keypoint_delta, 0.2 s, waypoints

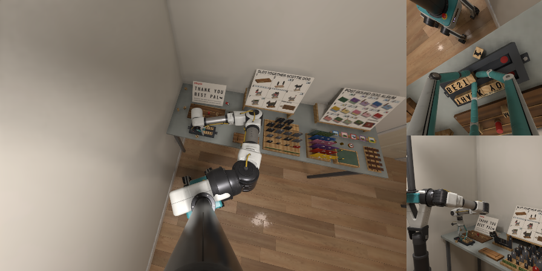R -13 1115 464, 12 99 -2, -29 6 95, 20, tips 0 -18 199, 10 5 197, -17 10 199. Base. Camera 1145, 0 93 36, 100 0 0

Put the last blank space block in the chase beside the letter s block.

R500500500498499504501499496t500501499i501501500m502498499 B500500500
